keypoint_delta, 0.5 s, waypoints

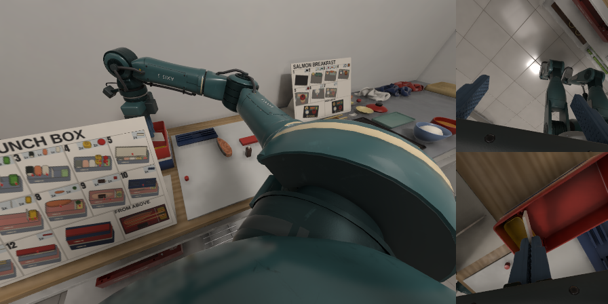R -263 298 428, -1 100 0, -3 0 100, 2. L -393 219 -202, 0 100 0, 60 0 80, 110. Base. Head -53 42. Camera 443, 0 67 74, 100 0 0

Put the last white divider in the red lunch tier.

R500508504500500502500500493 L500500500 B500500500
